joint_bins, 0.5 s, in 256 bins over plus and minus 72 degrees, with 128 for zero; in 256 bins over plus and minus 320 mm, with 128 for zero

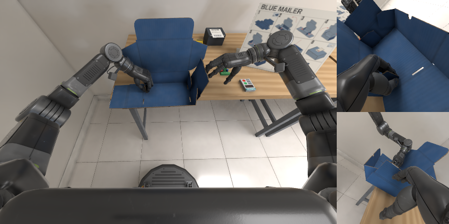R joints 60 47 -41 76 118 -85 -69, 502 -220 974, 0 37 -93, -1 93 37, 91, tips 15 -7 124, 21 98 127, 4 101 125, -12 102 121, -28 101 104. L joints 64 32 -56 77 92 -78 -55, 523 119 879, 1 0 -100, 0 100 0, 0, tips 18 -43 122, 21 -56 125, 4 -52 124, -12 -49 120, -28 -52 110. Torso joints 278. Base. Head 0 55. Camera 89 -1 1354, 53 0 -85, 0 -100 0

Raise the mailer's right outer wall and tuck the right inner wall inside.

128 128 128 129 128 128 129 243 128 128 128 128 128 128 128 128 128 128 128 128 128 128 128 128 128 128 128 128 128 128 0 127 128 128 128 128 128 128 128 128 128 128 128 128 128 128 128 128 128 128 128 128
